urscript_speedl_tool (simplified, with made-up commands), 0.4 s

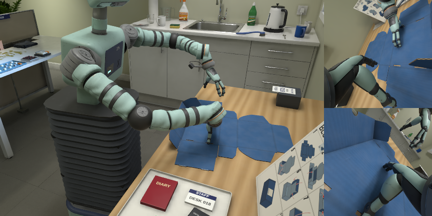R 212 661 956, 1 100 1, 26 -2 97, 81, tips 13 -32 89, 18 110 89, 1 111 90. L 254 545 1182, 3 100 8, -61 -4 79, 81, tips 13 17 100, 18 -92 103, 3 -95 102. Base. Camera 658, 0 48 88, 100 1 0

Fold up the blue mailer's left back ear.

right: speedl(in_tool([0.000, 0.000, 0.000, 0.00, 0.00, 0.00]), a=5)
right: rq_move(0)
right: set_thumb([0.000, 0.000, 0.000])
right: set_index([0.000, 0.000, 0.000])
right: set_middle([0.004, 0.000, 0.002])
left: speedl(in_tool([-0.162, -0.005, 0.111, 0.01, -0.11, 0.67]), a=5)
left: rq_move(0)
left: set_thumb([0.000, 0.000, 0.000])
left: set_index([0.000, 0.000, 0.000])
left: set_middle([0.000, 0.000, 0.000])
set_base([0.000, 0.000, 0.000])
